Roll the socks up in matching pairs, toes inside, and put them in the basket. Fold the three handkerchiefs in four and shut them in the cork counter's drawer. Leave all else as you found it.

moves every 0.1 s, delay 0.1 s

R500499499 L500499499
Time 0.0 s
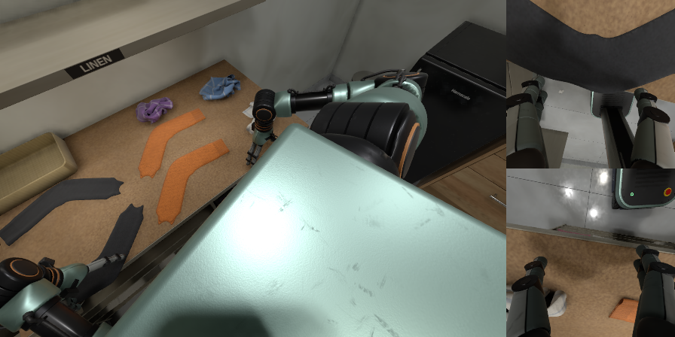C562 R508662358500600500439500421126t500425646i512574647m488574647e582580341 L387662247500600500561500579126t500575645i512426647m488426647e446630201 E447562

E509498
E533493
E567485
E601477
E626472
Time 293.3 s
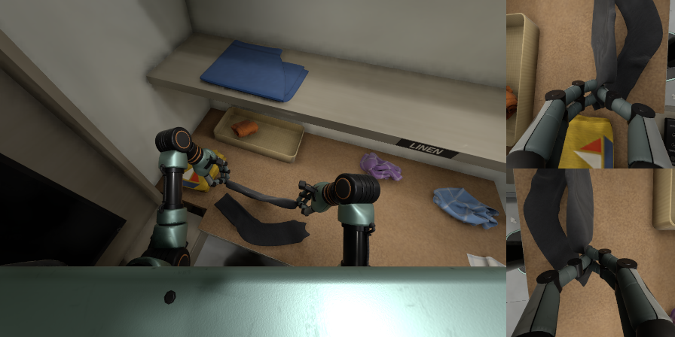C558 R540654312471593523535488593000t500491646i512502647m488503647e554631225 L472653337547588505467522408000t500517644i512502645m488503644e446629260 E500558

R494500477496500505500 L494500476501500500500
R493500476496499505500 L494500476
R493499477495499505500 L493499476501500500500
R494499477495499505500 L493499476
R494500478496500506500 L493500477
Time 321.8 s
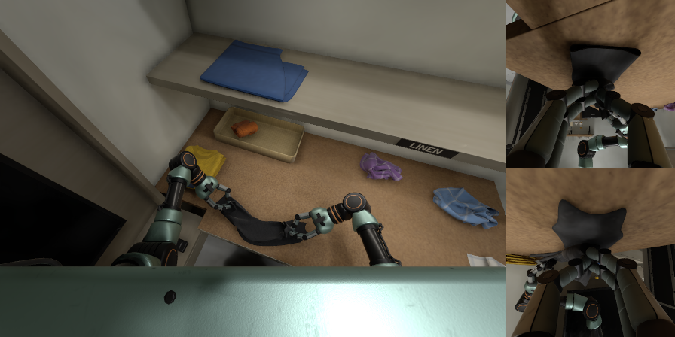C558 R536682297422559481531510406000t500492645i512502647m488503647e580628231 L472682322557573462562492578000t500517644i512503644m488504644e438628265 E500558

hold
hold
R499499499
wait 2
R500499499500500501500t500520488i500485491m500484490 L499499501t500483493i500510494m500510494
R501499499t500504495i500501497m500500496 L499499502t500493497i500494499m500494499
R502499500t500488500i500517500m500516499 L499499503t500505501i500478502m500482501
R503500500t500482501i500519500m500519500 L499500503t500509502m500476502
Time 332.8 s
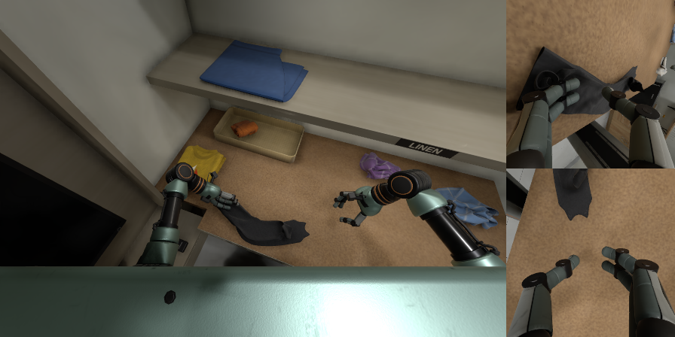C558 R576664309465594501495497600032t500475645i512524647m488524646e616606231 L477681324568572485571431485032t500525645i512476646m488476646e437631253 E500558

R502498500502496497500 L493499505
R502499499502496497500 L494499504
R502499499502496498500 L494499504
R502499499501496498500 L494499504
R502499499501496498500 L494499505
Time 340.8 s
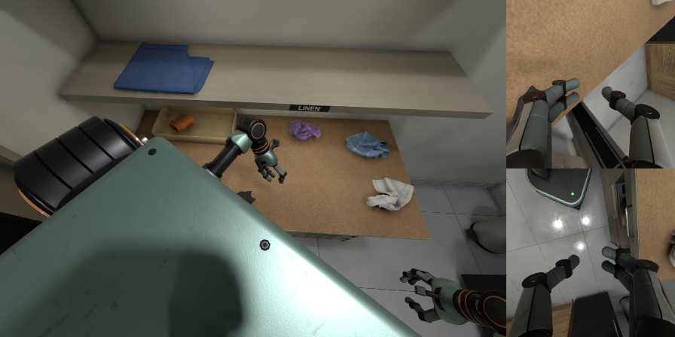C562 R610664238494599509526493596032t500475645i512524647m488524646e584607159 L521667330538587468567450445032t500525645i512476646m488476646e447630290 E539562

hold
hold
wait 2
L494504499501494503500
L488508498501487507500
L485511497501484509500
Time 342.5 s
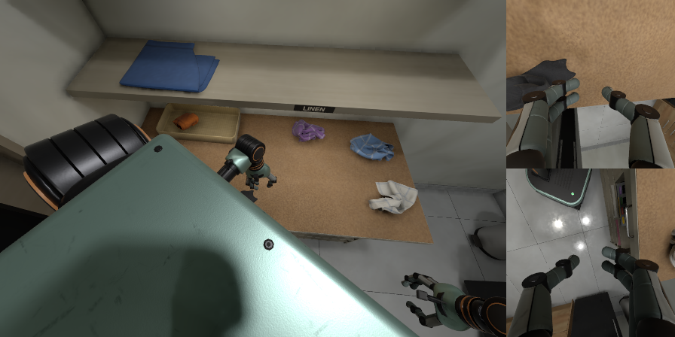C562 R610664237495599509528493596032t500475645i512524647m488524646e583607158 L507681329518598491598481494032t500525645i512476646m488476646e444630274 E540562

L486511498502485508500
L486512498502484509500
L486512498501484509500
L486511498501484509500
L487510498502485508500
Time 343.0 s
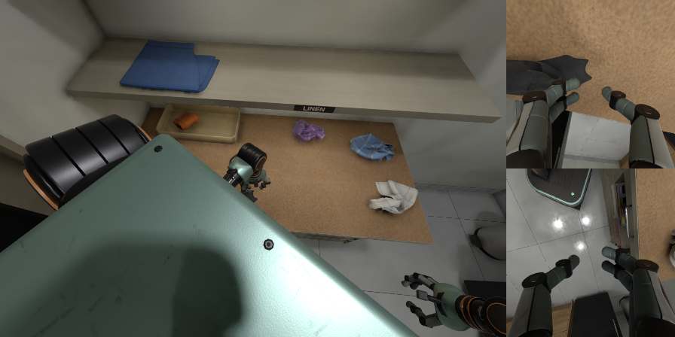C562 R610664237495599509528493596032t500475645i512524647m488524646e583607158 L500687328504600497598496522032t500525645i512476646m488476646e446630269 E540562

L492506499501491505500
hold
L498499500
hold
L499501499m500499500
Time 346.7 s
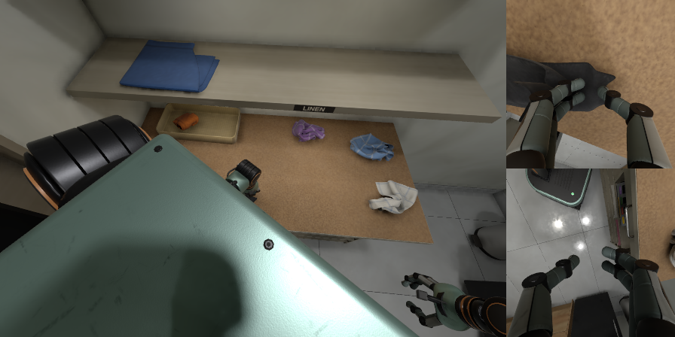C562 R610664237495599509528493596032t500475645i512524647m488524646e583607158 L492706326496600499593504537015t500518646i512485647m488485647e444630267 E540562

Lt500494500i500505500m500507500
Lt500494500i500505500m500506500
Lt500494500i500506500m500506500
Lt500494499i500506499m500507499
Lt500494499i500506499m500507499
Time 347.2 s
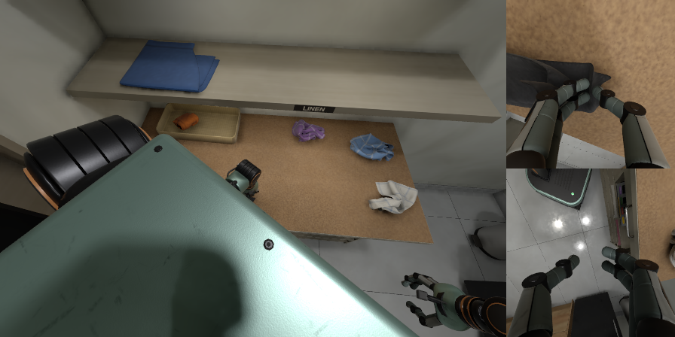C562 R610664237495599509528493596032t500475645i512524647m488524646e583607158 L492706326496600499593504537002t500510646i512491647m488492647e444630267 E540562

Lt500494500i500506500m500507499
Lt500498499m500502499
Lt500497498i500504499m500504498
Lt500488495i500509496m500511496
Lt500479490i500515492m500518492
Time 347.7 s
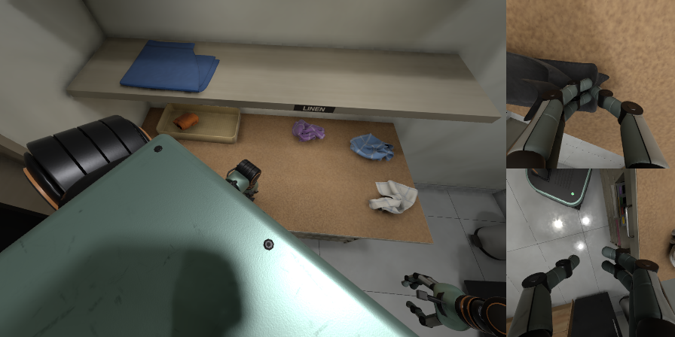C562 R610664237495599509528493596032t500475645i512524647m488524646e583607158 L492706326496600499593504537000t500508646i512494648m488495648e444630267 E540562

Lt500471483i500522488m500523488
Li500522488
hold
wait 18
L498498499500500498500
L497495499501500496500
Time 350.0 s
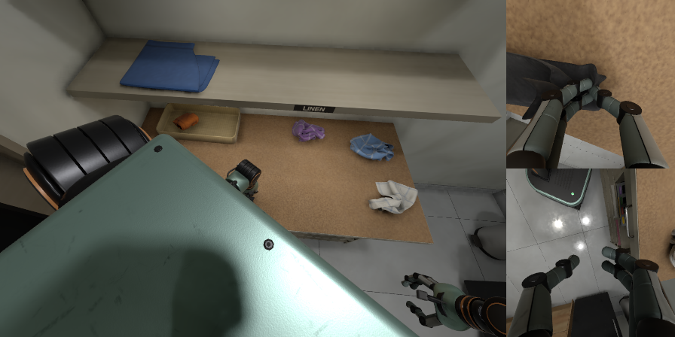C562 R610664237495599509528493596032t500475645i512524647m488524646e583607158 L492706326496600499593504537000t500507646i512494648m488497647e444630267 E540562

L497493499502500495500
L497492499502500495500
L497491499502500495500
L496491499502500495500
L496492498502500495500
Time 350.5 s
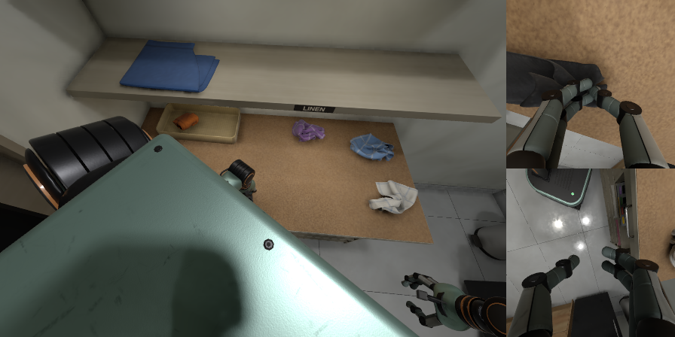C562 R610664237495599509528493596032t500475645i512524647m488524646e583607158 L491702325505600502593495537000t500507646i512494648m488498647e438628266 E540562

L496493498502500495500
L494493498503500492500
L492494497504500489500
L490494496504500488500
L490494496505500487500
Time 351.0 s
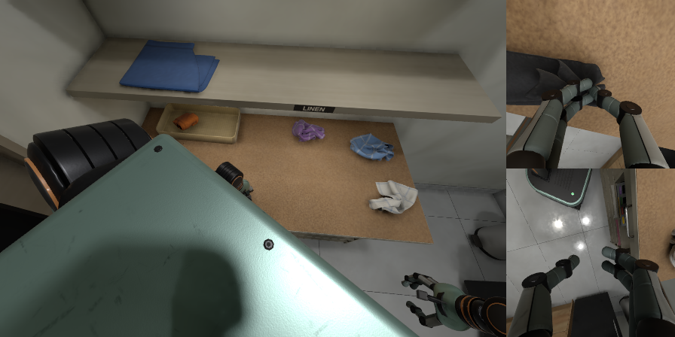C562 R610664237495599509528493596032t500475645i512524647m488524646e583607158 L488699324521598508591478536000t500507646i512494648m488498647e423623263 E540562

L491494496505500487500
L490494496505500488500
L491494497505500488500
L491495496505500487500
L490498495505501487500
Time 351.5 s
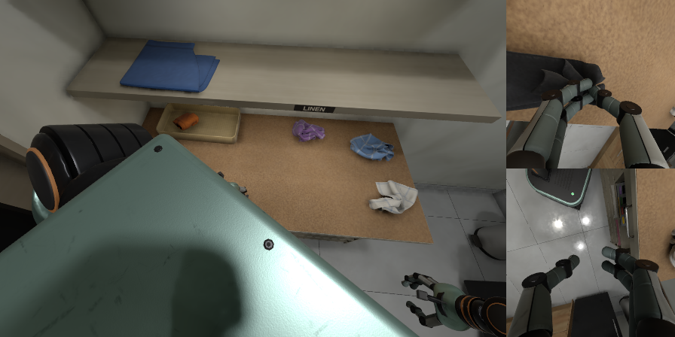C562 R610664237495599509528493596032t500475645i512524647m488524646e583607158 L485696323540590516584457533000t500506646i512494648m488498647e409614263 E540562

L489501495505501487500
L489502495505501486500
L488502495505500486500
L490502497505500488500
L492502497504500490500
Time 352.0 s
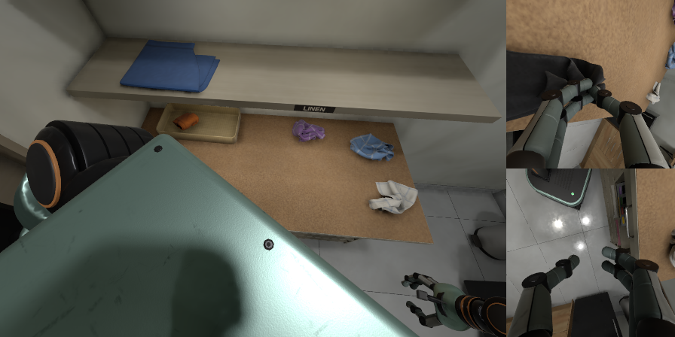C562 R610664237495599509528493596032t500475645i512524647m488524646e583607158 L480696320560577522572436528000t500506646i512494648m488498647e398605264 E540562

L493501498504501492500
L495500499503500495500
hold
L500499499500500499500
hold
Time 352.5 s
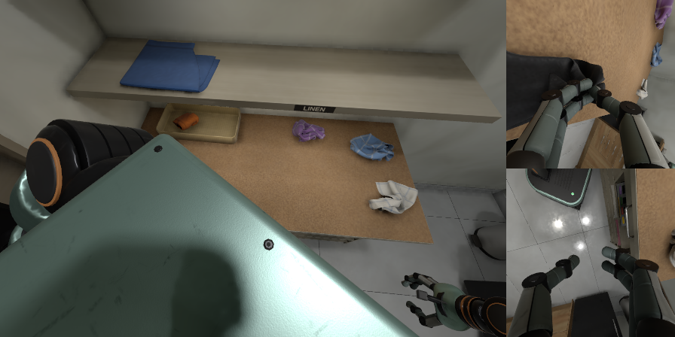C562 R610664237495599509528493596032t500475645i512524647m488524646e583607158 L477696320567570526565428524000t500506646i512494648m488498647e396602264 E540562

L500500500
L500500500
L498501498500501498500
L495501497501501497500
L492502497501501496500
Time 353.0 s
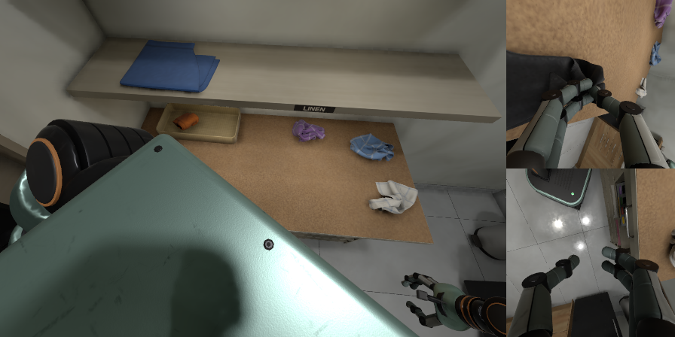C562 R610664237495599509528493596032t500475645i512524647m488524646e583607158 L477697319569568525564427524000t500506646i512494648m488498647e396602264 E540562

L492502497502500496500
L492502497502500495500
L492502497502500495500
L492502497502501495500
L493502497502501496500
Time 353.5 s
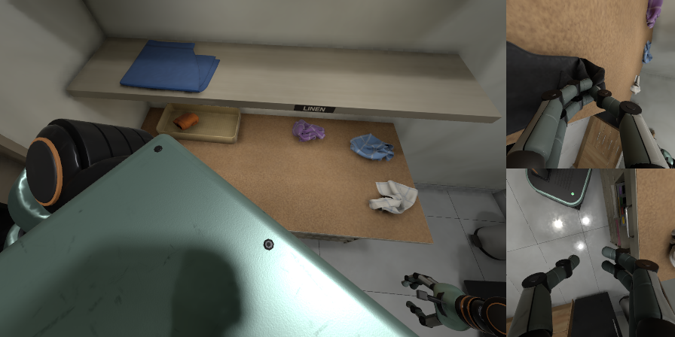C562 R610664237495599509528493596032t500475645i512524647m488524646e583607158 L472698318575561527557421521000t500506646i512494648m488498647e395601264 E540562

L493502498502501497500
L494501499501500497500
L495502499
L495502498501501498500
L495502497501501498500
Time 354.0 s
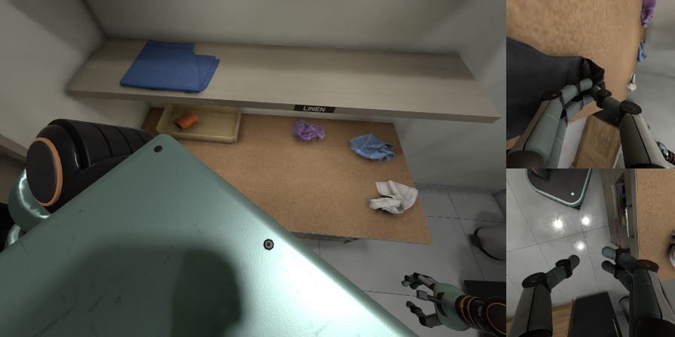C562 R610664237495599509528493596032t500475645i512524647m488524646e583607158 L470699317577557527554418519000t500506646i512494648m488498647e395602264 E540562

L495502498
L495502498500500499500
L495502498501501498500
hold
L498501500
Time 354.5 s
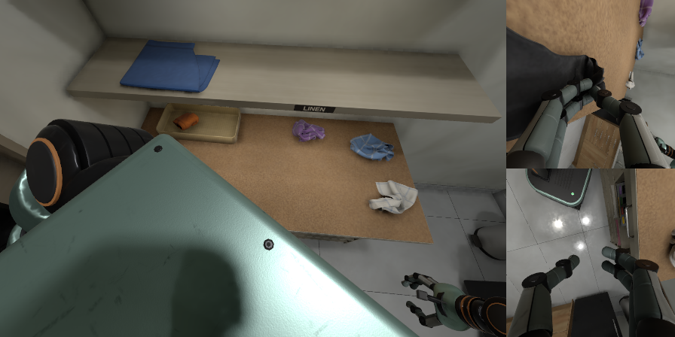C562 R610664237495599509528493596032t500475645i512524647m488524646e583607158 L467700316579554527552416517000t500506646i512494648m488498647e396602264 E540562

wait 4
L500500499
L501500499
hold
hold
hold
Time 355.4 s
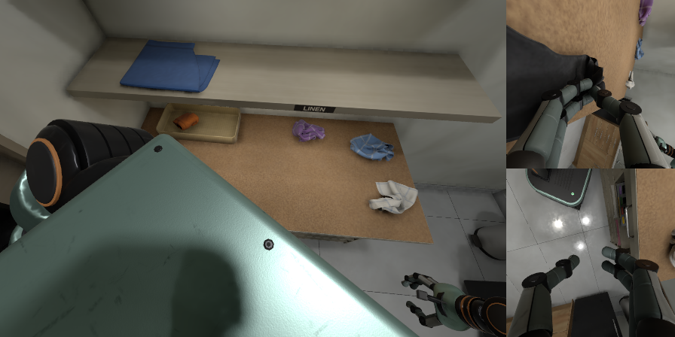C562 R610664237495599509528493596032t500475645i512524647m488524646e583607158 L467700316579554527552416517000t500506646i512494648m488498647e396602264 E540562

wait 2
L499499500499500501500t500478486i500518490m500516490
L498498500499500502500t500493494i500504495m500501496
L498498499499500503500t500510499i500489499m500485500
L498498499499500503500t500516500i500485500m500481500
L498497500499500503500t500518501i500484501m500480501
L498497500499500503500t500510501i500491501m500490501
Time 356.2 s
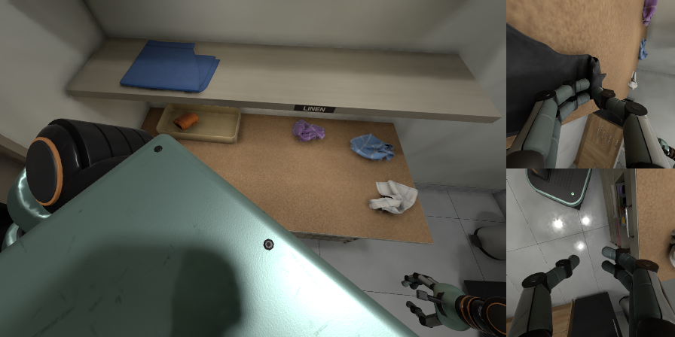C562 R610664237495599509528493596032t500475645i512524647m488524646e583607158 L467700316577558526555418518009t500513645i512487646m488488646e395601264 E540562

L498498499499500503500t500503500i500497500m500497500
L499498499499500503500t500499500
L499498499499500504500m500501500
L498497499499500504500
L496496499497500506500
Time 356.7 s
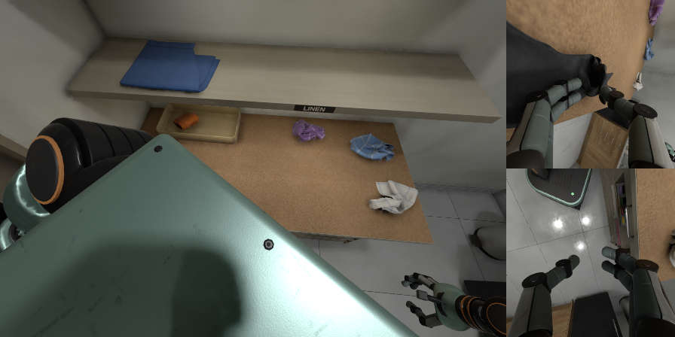C562 R610664237495599509528493596032t500475645i512524647m488524646e583607158 L466699315574563525560422520027t500522645i512479647m488479646e393598265 E540562

L496495498496500509500
L496494499497500510500
L496494499497500509500
L497495499497500508500
L497495498497500508500
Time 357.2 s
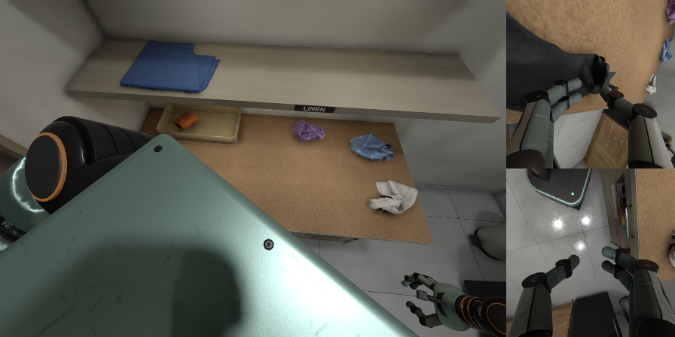C562 R610664237495599509528493596032t500475645i512524647m488524646e583607158 L463697314563575521571434524026t500522645i512479647m488479647e388592268 E540562

L497495499497500508500
L496495499497500509500
L499494499496500511500
L503493501496500513500
L506492503495499515500
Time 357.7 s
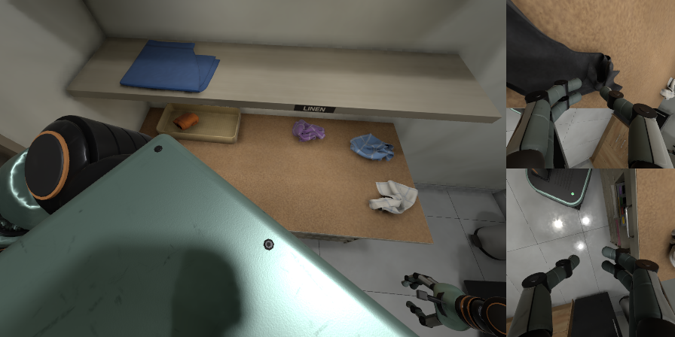C562 R610664237495599509528493596032t500475645i512524647m488524646e584607158 L462694314551584516580446527026t500522645i512479647m488479647e386589272 E540562

L506492503495499516500
L506492503495499516500
L505492503495500515500
L508495503495500514500
L511498504496500513500
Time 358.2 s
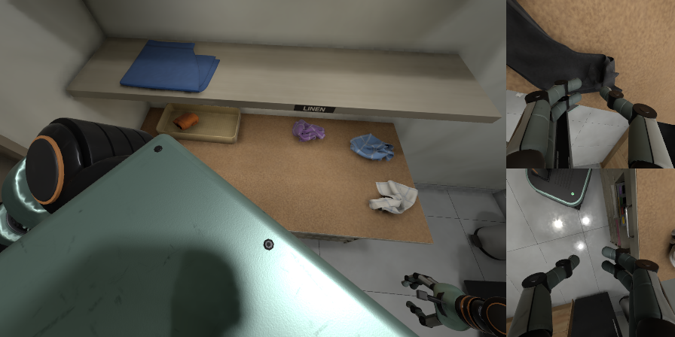C562 R610664237495599509528493596032t500475645i512524647m488524646e583607158 L465691315526596509591472531026t500522645i512479647m488479647e390597272 E540562

L514500504496500512500
L514500504496500512500
L513501504496500512500
L513501504496500512500
L513501504495500512500
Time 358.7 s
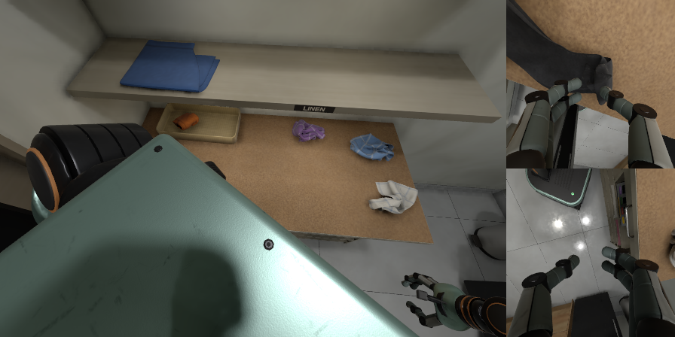C562 R610664237495599509528493596032t500475645i512524647m488524646e583607158 L471691317504600502595496532026t500522645i512479647m488479647e410615265 E540562

L514500505495500512500
L514501505496500512500
L513501504496500511500
L508500502497500507500
L502499501499500503500
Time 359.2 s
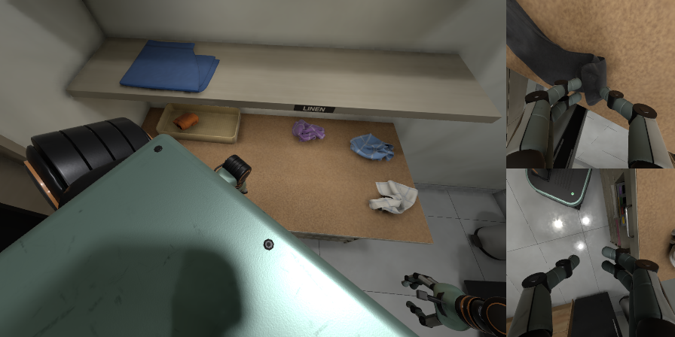C562 R610664237495599509528493596032t500475645i512524647m488524646e583607158 L477691319483598494593518532026t500522645i512479647m488479647e435627264 E540562

hold
hold
hold
hold
L502504500499499505500
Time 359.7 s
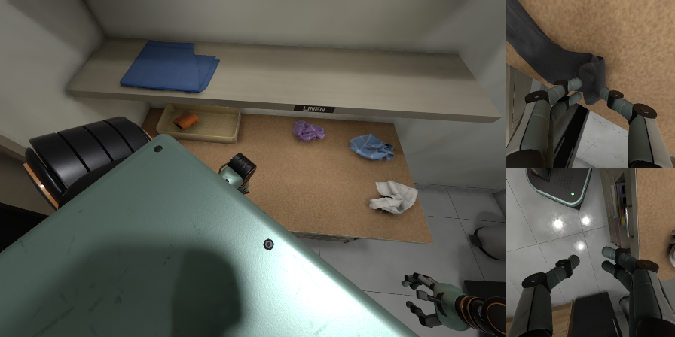C562 R610664237495599509528493596032t500475645i512524647m488524646e583607158 L478691320480598493593521532026t500522645i512479647m488479647e438628264 E540562

L505508500497498510500
L507510500495498512500
L506510500495498512500
L505510500496498512500
L505509500496498511500
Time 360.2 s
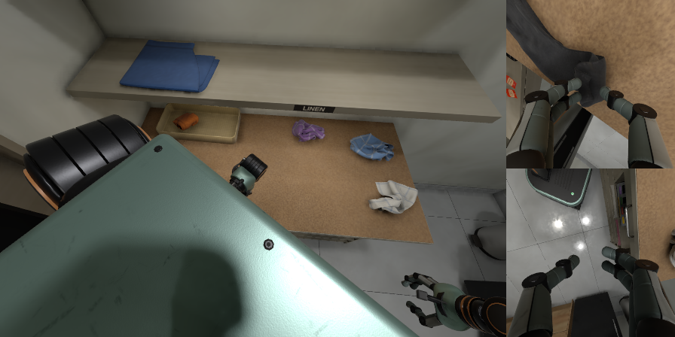C562 R610664237495599509528493596032t500475645i512524647m488524646e583607158 L480696319464592486586539532026t500522645i512479647m488479647e453630268 E540562

L502508499
L499507499499499502500
L497507499
L497508500
L497508500
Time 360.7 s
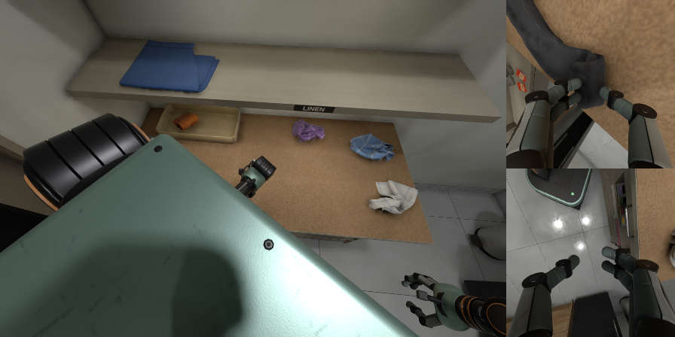C562 R610664237495599509528493596032t500475645i512524647m488524646e583607158 L481699319456588482582547533026t500522645i512479647m488479647e456631271 E540562

L498507499
L498505499
L499503500
L499503500
L499503500
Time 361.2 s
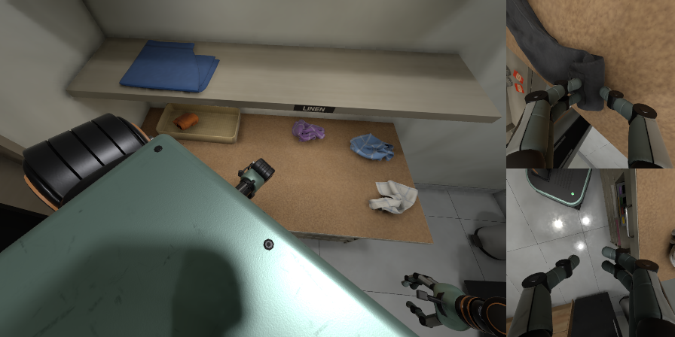C562 R610664237495599509528493596032t500475645i512524647m488524646e583607158 L481703319456588482582547533026t500522645i512479647m488479647e456631271 E540562

hold
hold
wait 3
L498499499
hold
hold
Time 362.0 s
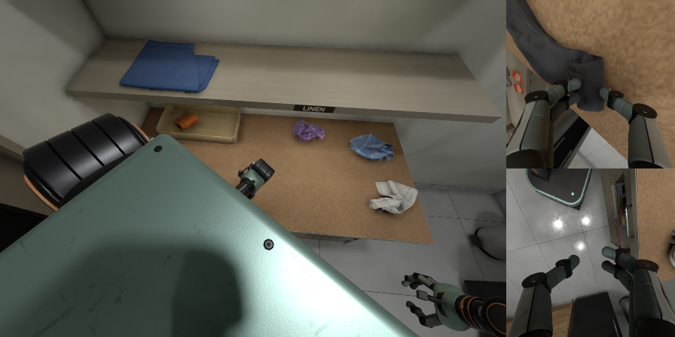C562 R610664237495599509528493596032t500475645i512524647m488524646e583607158 L481704319456588482582547533026t500522645i512479647m488479647e456631271 E540562

hold
L498500500t500495500i500505500m500505500
L498501500
L498501499i500505500m500505500
L498501499t500495500i500505500m500505500
L498501499t500495500i500505500m500505500
L498501499t500495500i500506500m500506500
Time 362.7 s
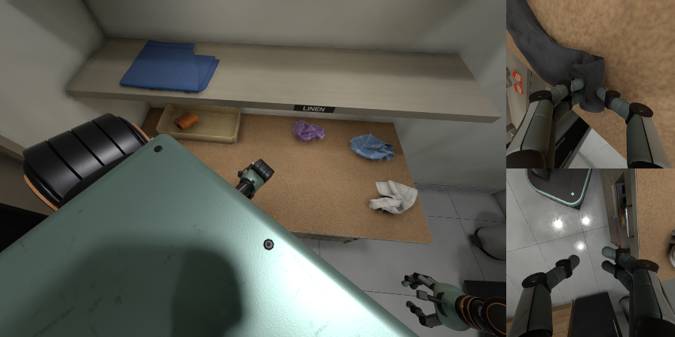C562 R610664237495599509528493596032t500475645i512524647m488524646e583607158 L480704319456588482582547533017t500517645i512483647m488484647e456631271 E540562

L498501499t500495500i500506500m500506500
L497501499t500494499i500507499m500507499
Lt500494499i500508499m500507499
L498502499t500498499i500508499m500507499
L498502499i500508499m500507499
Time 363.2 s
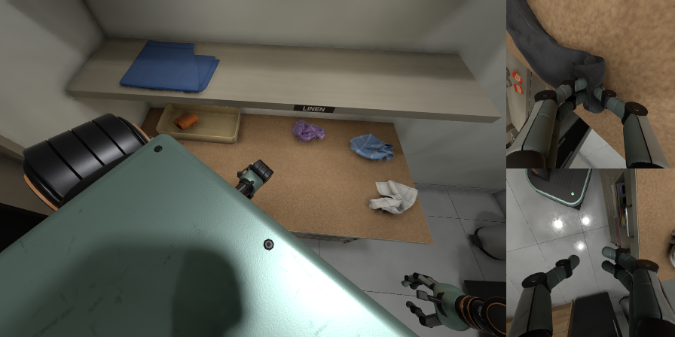C562 R610664237495599509528493596032t500475645i512524647m488524646e583607158 L479704319456588482582547533007t500513646i512488648m488490648e455631271 E540562

L498502499i500503498m500508499
Lm500508499
Lt500494498i500508497m500506497
Lt500484493i500516494m500513493
Lt500476487i500523490m500520489
Lt500474486i500523489m500521489
Lm500521489
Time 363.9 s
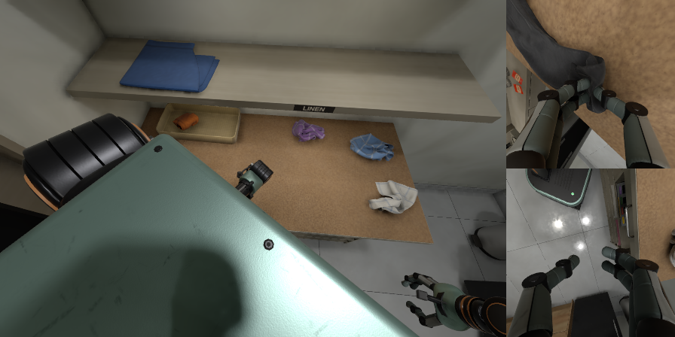C562 R610664237495599509528493596032t500475645i512524647m488524646e583607158 L479705319456588482582547533002t500512645i512492647m488493647e455631271 E540562

hold
L499501500
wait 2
L498498500502501495500
L498494500504501490500
L497492499505501488500
L497491500505501487500
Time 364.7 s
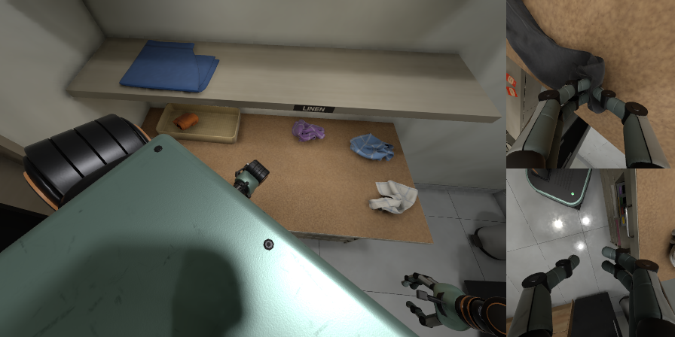C562 R610664237494599509528493596032t500475645i512524647m488524646e583607158 L479703319464592486586539533002t500511645i512492647m488493647e451630269 E540562

L497491500505501487500
L497491500505501487500
L495492499505501486500
L492492498505502485500
L490493497505502484500
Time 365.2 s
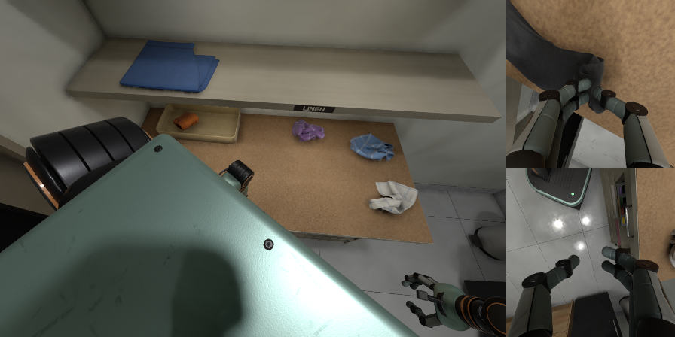C562 R610664237494599509528493596032t500475645i512524647m488524646e583607158 L478699319487599495593514534001t500511645i512493647m488493647e436627263 E540562

L489493497505502484500
L489493498505502484500
L490493498506503484500
L491493497506502484500
L491494497505502484500
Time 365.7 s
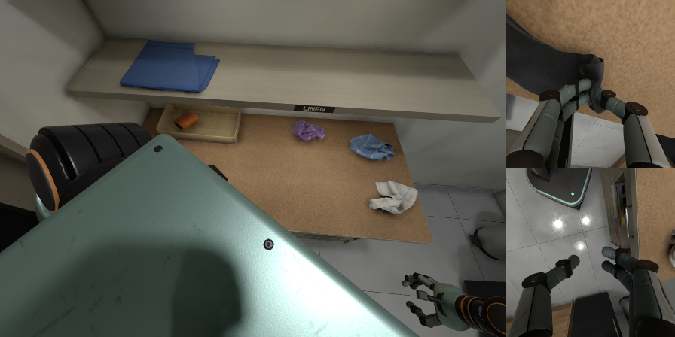C562 R610664237495599509528493596032t500475645i512524647m488524646e583607158 L474695318518598506594481529001t500512645i512493647m488494647e407613264 E540562

L490497498504503484500
L489500498504504484500
L488502498504504484500
L489502498504503484500
L489501498504503485500
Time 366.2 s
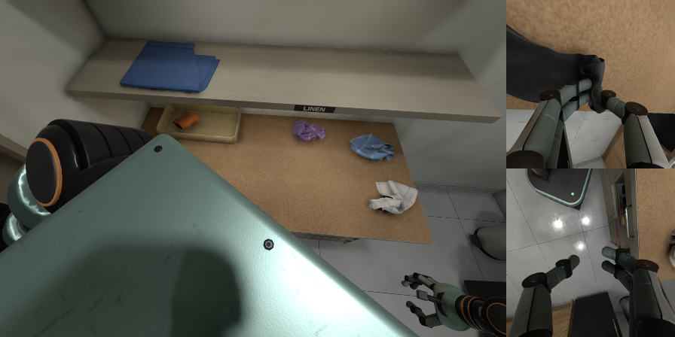C562 R610664237495599509528493596032t500475645i512524647m488524646e584607158 L469695316543590510587456522001t500512645i512494647m488494647e393600271 E540562

L490501498504503486500
L491501498503503488500
L492500499502502490500
L493500499502502491500
L495501500502501492500
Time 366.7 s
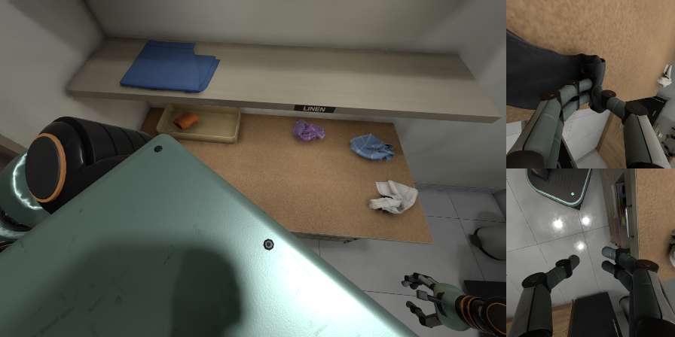C562 R610664237495599509528493596032t500475645i512524647m488524646e584607158 L465695316561578512577438516001t500512645i512494647m488494647e387592274 E540562

L498500500502501495500
hold
L500499499
hold
hold
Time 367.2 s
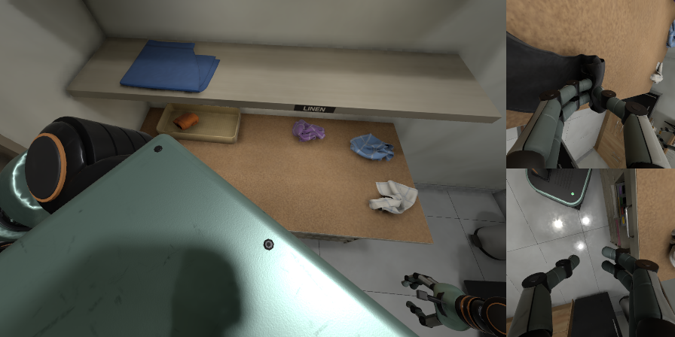C562 R610664237495599509528493596032t500475645i512524647m488524646e583607158 L464695316566574512573433514001t500512645i512494647m488494646e387592274 E540562

hold
hold
L501499500
hold
L501500500
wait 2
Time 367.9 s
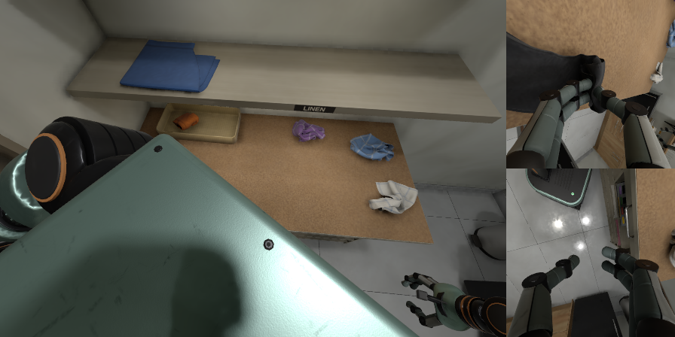C562 R610664237495599509528493596032t500475645i512524647m488524646e583607158 L464695316566574512573433514001t500512645i512494646m488494646e387592274 E540562

L497501499500501498500
L494502499500502495500
L492502499501502494500
L492502500501502494500
L492503499501503494500
